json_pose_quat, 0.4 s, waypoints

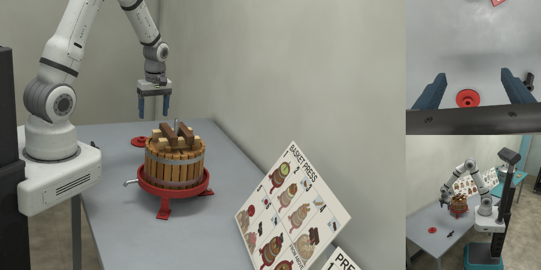R 485 -30 950, -1 -1 -100, -88 48 0, 78. Base. Camera -878 -1115 1629, 77 50 -39, 57 -82 8
{"arm": {"position": [0.485, -0.030, 0.950], "rotation": [0.008, 0.511, -0.860, 0.003], "gripper": 0.078}, "base": [0.000, 0.000, 0.000]}

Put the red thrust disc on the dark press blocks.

{"arm": {"position": [0.572, 0.070, 0.877], "rotation": [0.002, 0.532, -0.847, -0.002]}}
